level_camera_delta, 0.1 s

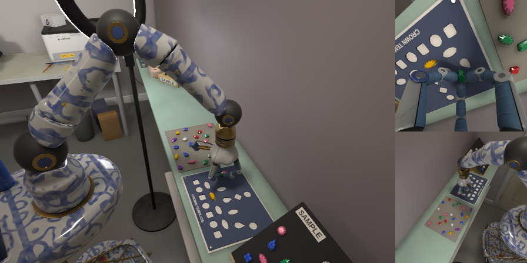R 86 592 532, 0 100 0, 67 0 74, 16, tips 0 -16 132, 14 8 133, -13 7 132. Base. Camera 1467, 1 60 80, 100 -1 0

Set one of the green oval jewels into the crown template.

R504502473500487500485t500503498i495497497m503498498 B500500500
